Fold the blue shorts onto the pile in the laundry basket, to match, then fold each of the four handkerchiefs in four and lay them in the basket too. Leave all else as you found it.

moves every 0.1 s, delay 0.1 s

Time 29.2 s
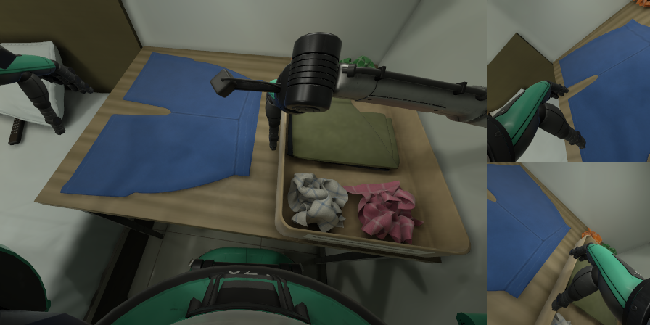C560 R520581323500600500503500600096t515488623i521606624m504606625r487607622l472604602e604544285 L414571327500600501495501400096t515512623i521394624m504394625r487393622l472396602e394576239 E502552

hold
B498502500
B494506500
B488512500
B482518500
B476523501
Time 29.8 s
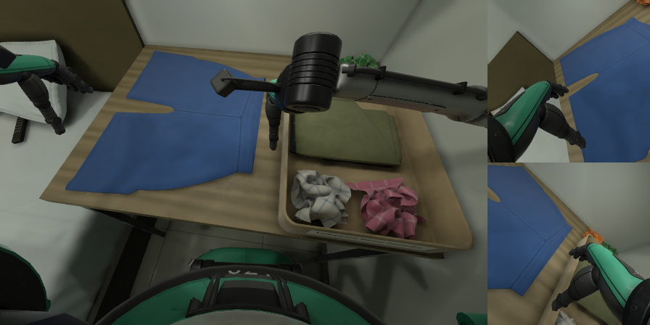C560 R519581323500600500503500600096t515488623i521606624m504606625r487607622l472604602e604544285 L414571327500600500495500400096t515512623i521394624m504394625r487393622l472396602e395576239 E502552

B472528501
B468532500
B466534500
B464535501
B463537501
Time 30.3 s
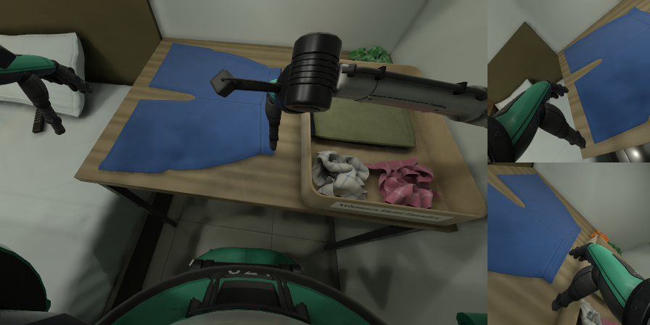C560 R520581323500600500503500600096t515488623i521606624m504606625r487607622l472604602e606544286 L414571327500600501495501400096t515512623i521394624m504394625r487393622l472396602e396576241 E502552

B463537500
B465534500
B468531501
B472528501
B476524500
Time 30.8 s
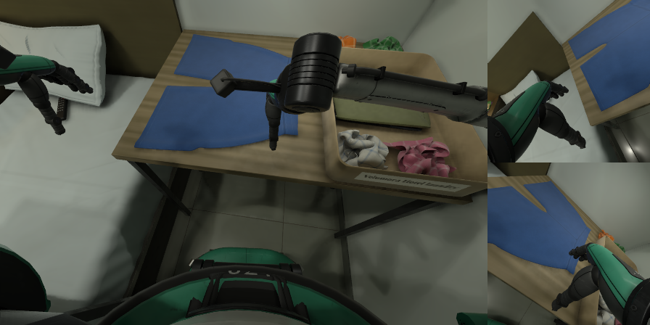C560 R520581323500600500503500600096t515488623i521606624m504606625r487607622l472604602e606544287 L414571327500600501495501400096t515512623i521394624m504394625r487393622l472396602e396576241 E502552

B481518500
B487512500
B494506500
hold
L502500502
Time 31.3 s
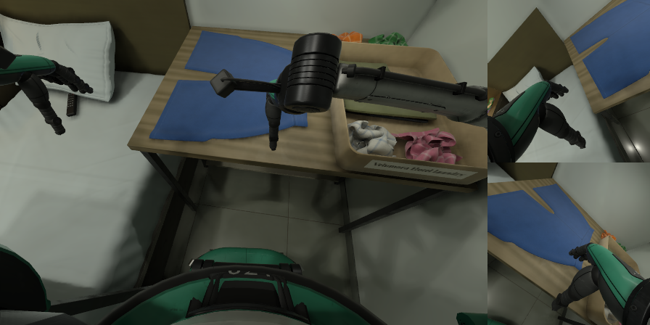C560 R520581323500600501503499600096t515488623i521606624m504606625r487607622l472604602e604544285 L414571327500600501495501400096t515512623i521394624m504394625r487393622l472396602e395576240 E502552

hold
hold
R509504510t500501500i500499500m500499500r500499500l500499500 L508507505500501500500t500499500i500501500m500501500r500501500l500501500
R520509523500501500500t500505501i500495501m500495500r500495500l500497502 L517516513500502500500t500496501i500505501m500505500r500505500l500503502
R526512530t500504501i500495501 L522519517500502500500i500505501
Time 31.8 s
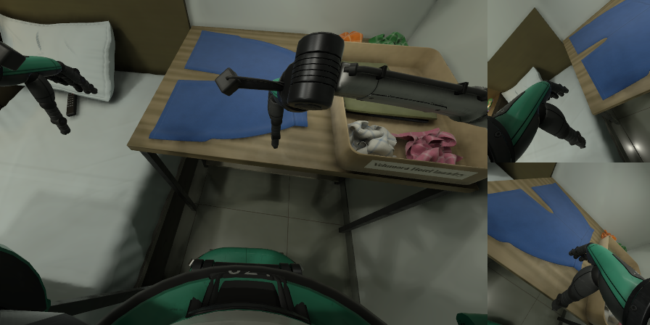C560 R522582326500600500503500600096t515489623i521605625m504606625r487606622l472603603e605544284 L416573329500600500494500400096t515511623i521395625m504394625r487394622l472397603e395576240 E502552

R525511530500502500500t500508501i500493501m500493500r500493500l500496502 L522519516500502500500t500492501i500508501m500507500r500507500l500504502
R524511528t500507500i500494500m500495500l501493503 L522519515500503500500m500505500r500505500l501507503
R523510527t500508500i500493500m500493500r500493500l500496502 L521519515t500492500i500505500m500507500r500507500l500504502
R524511528501501500500l500495502 L521519515501502500500i500504500l500505502
R524511528500502500500t500506500i500495500m500493500r500493500l500493503e506498495 L522519515501503500500t500494500i500506500m500507500r500507500l500507503
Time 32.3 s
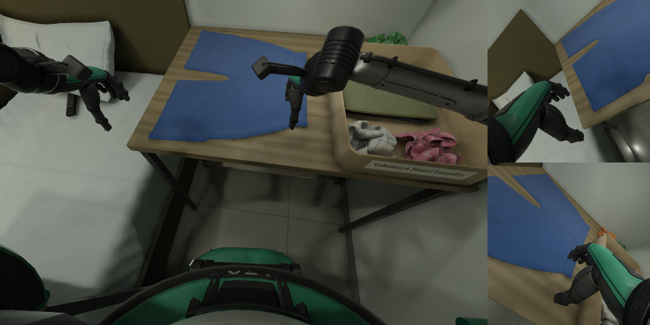C560 R535588342500600500505500600080t515500624i521594625m504596625r488596622l472597606e611545279 L428584337500600500491500400081t515501624i521405626m504404625r488404622l472403606e396577244 E502552

R524511528t500506500i500495500l500492503e504497497 L521519515t500494500i500504500l500508503
R522510527501501500500t500506500i500495500m500493500r500493500l500492502 L520518514500502500500t500494500i500506500m500507500r500505500l500508502
R515510518501501500500t500506500i500495500 L514515510t500495500r500505500
R507509508t500505500i500495500m500495500r500495500l500495500 L506512504t500495500i500504500m500505500r500505500l500505500
R502509503t500505500i500495500m500495500r500495500 L502510501t500495500i500504500m500505500r500505500
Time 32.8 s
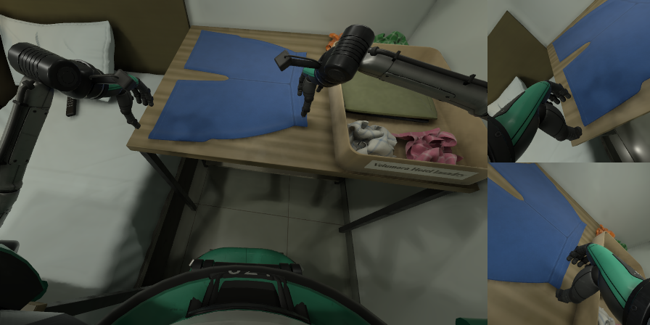C560 R545594354500600500508500600064t515508624i521587625m504587625r488587622l472586609e612544277 L437593344499600499487499401065t515493624i521413626m504413625r488412622l472414609e400579250 E502552

R501509502t500505500i500495500m500495500r500495500l500496500 L502510500t500495500i500504500m500505500r500505500l500504500
R502510502t500504500i500495500m500495500r500495500 L503511501t500496500i500504500m500505500r500505500
R502510503t500504500i500495500m500495500r500495500l500496500 L503511502t500496500i500504500m500505500r500505500l500504500
R502510503t500504500i500495500m500495500r500495500 L502511501t500496500i500505500m500505500r500505500
R502509503i500498500m500499500r500494500l500496500 L502510501t500496500i500505500m500505500r500505500l500504500
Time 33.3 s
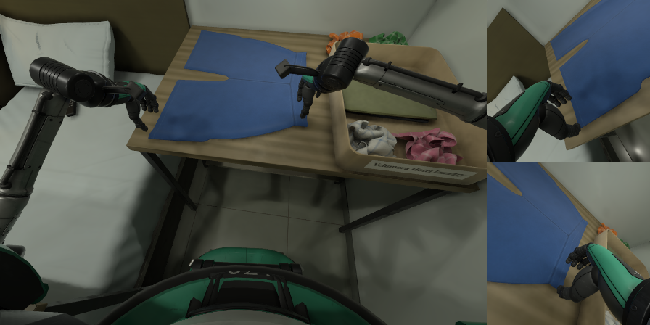C560 R546599356500600500508500600050t515514624i521579625m504580625r488580622l472580609e612546277 L438599344500600500487500401052t515487624i521419626m504420625r488419622l472420609e402581248 E502552

R502509503t501516498i500492499m500496499 L502510501t500496500i500505500m500505500r500505500
R502509503t500503500i500496500m500495500r500496500l500496500 L502510501t500496500i500505500m500505500r500505500l500504500
R503510503t500503500i500496500r500497500 L503510501t500496500i500505500m500504500r500504500
R503509502t499497501i500501501m500499501 L503510501t500496500
R501505501t500507499i500496499m500500499 Lt500494499i500504499m500502499
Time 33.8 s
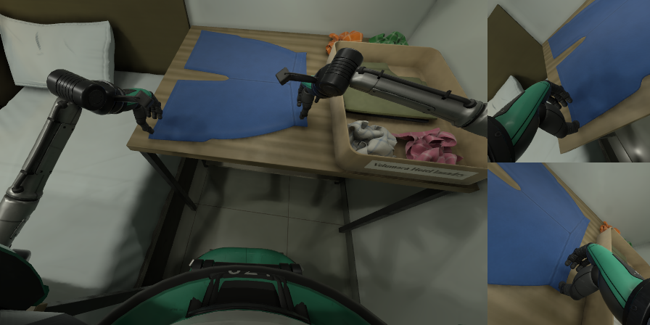C560 R547604357500600500508500600037t515522624i521573625m504574625r488573622l472575609e611548277 L439604345500600500487500401039t515481624i521427626m504427625r488427622l472425609e403582247 E502552

R500501501t500500501i500499500m500498500 L500502500t500499500i500501500m499500500
Rt500504500i500497500 Lt499500500m499500500
Rt500496501i500501501 Lm500499500
R500500500t500498500i500501500 L500500500
R500504500 L500503500
R500508499 L500508500
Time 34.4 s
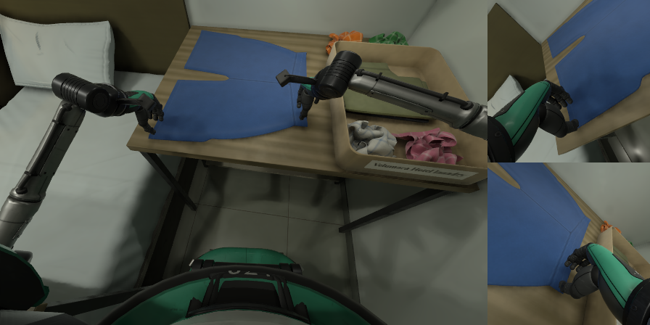C560 R547605358500600500508500600034t515523625i521571626m504572625r488573622l472575609e611549277 L440605345500600500487500401035t515478624i521428626m504428625r488427622l472425609e403583247 E502552

R500510499 L500510500
R500510500 L500510500
R500510500 L500510500
R500509500 L500509499
R500505500 L500505499
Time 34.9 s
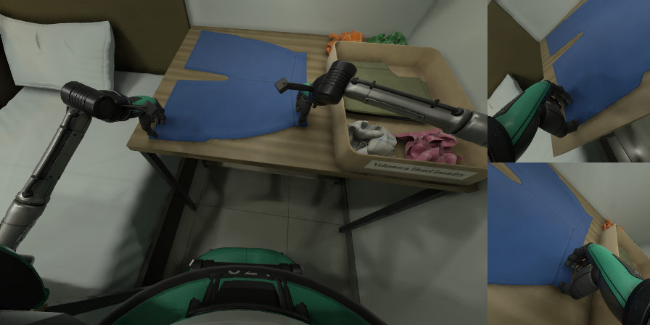C560 R547610358500600500508500600035t515522624i521572625m504572625r488573622l472575609e610551276 L439610345500600500487500401035t515479624i521428626m504428625r488427622l472425609e404584246 E502552

L500502500
R500500499
hold
hold
hold
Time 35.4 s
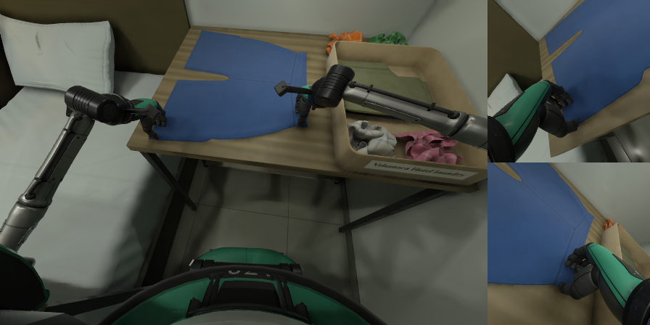C560 R547612358500600500508500600035t515522624i521572625m504572625r488573622l472575609e610552276 L439612345500600500487500401035t515479624i521428626m504428625r488427622l472425609e404584245 E502552

R500501500 L500501500
R500503500 L500503500
R500504500 L500504499
R500504500 L500504499
hold
Lm500500501
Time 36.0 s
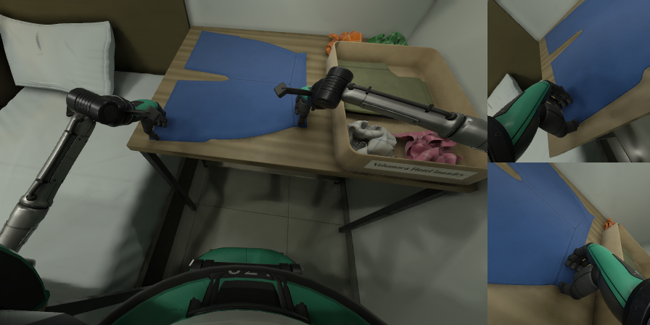C560 R547613358500600501508499600035t515522624i521572625m504571625r488573622l472575609e610552277 L439613346500600501487501401036t515479624i521428626m504428625r488427622l472425609e404584245 E502552

Lm500501501
Rm500501500
Rt500502500i500498500m500499500r500498500l500497500 Lt500498500i500502500m500503500r500502500l500503500
Rt500505499r500494500l500494500 Lt501493499i500504499m500502499r500507500l500507500
Rt501513497i500495499m500497499 Lt502485497i500508498m500504499
Rt502520495i500491498m500495499 Lt502481495i500511497m500505498
R500503499t502520494i500489498m500494499r500498500l501498500 Lt501482495i500511498m500506499r500502500l501502500
Rt502520493i500487497m500493499r500498500l501498500 Lt501485495i500511498m500506499r500503500l500503500
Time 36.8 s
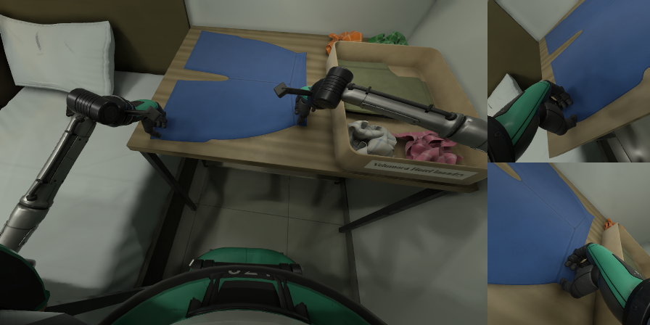C560 R547613358500600501508499600022t516532622i521569624m504569624r488567622l472569609e610552276 L439613345500600501487501401018t516466622i521434624m504431624r488434622l472432609e404584245 E502552

Rt501516494i500488497m500493499r500497500l500497500 Lt501488496i500509498m500507499r500503500l500503500
Rt500509497m500494499r500496500l500496500 Lt501493498m500506499r500504500l500504500
Ri499491498m500495499r500496500l500495500 L500501500t500494498i499507498m500505499r500504500l500504500
Rt500506498r500496500 Lm500503500r500504500l500504500
Rt500503499m500497500r500496500l500497500 Lt500497499i500507499r500503500l500503500
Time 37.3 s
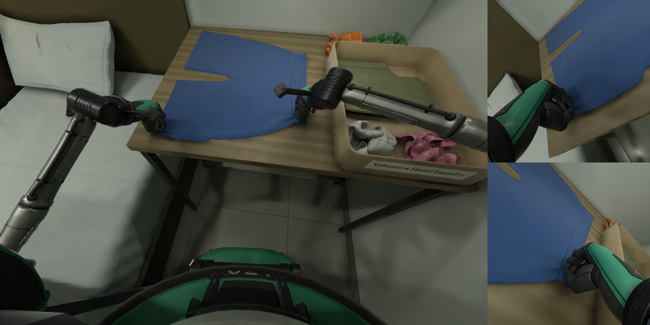C560 R547613358500600501508499600000t517547618i521562624m504561623r488563622l472564609e610552276 L439613345500600500487500401000t517455619i521440623m504439623r488438622l472436609e404584245 E502552

Rt500505499m500497500l500498500 Lt500495499i500508498m500502500r500502500l500502500
Rm500496500r500498500l500498500e501497501 Lt501493498i500509498m500503500r500502500l500502500
Rt501509497i500488497m500495499r500498500l500498500 Lt501489496i499511497m500504499r500502500l500502500
Rt501514493i500485495m500493498l500498500 Lt501486494i499513496m500506499r500503500l500502500
Rr500498500l500498500 Lt501487494l500502500
